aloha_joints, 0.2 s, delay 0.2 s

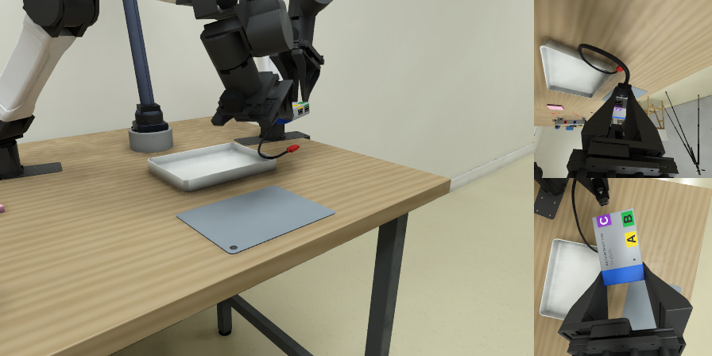R joints 44 43 57 67 60 105, 338 141 127, -21 50 -84, 85 51 9, 60. L joints 10 -31 126 61 75 -46, 257 250 129, 33 -33 -89, 84 53 11, 19. Camera 949 -218 263, -82 46 -34, 49 87 1
[0.175, -0.538, 2.204, 1.071, 1.304, -0.801, 0.25, 0.771, 0.742, 0.994, 1.174, 1.042, 1.834, 0.80]

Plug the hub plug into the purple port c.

[0.227, -0.481, 2.166, 1.064, 1.305, -0.791, 0.12, 0.771, 0.742, 0.994, 1.174, 1.042, 1.834, 0.66]
